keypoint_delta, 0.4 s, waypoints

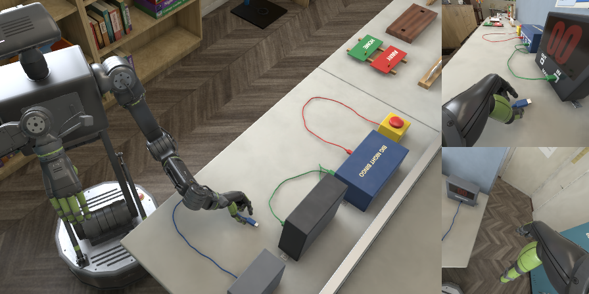R -354 890 522, 0 100 0, 45 0 -89, 96, tips 15 -12 123, 21 106 124, 4 106 125, -13 107 122, -28 104 102. L 95 1247 663, 53 77 -36, -57 1 -82, 15, tips 15 -26 125, 15 -67 126, 6 -44 74, -10 -40 66, -21 -39 59. Base. Camera 1279, 0 79 61, 100 0 0

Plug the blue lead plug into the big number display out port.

R500500500 L509517498506499508494500490t500493499i500508499m499500499r500500500l500500500 B500500500
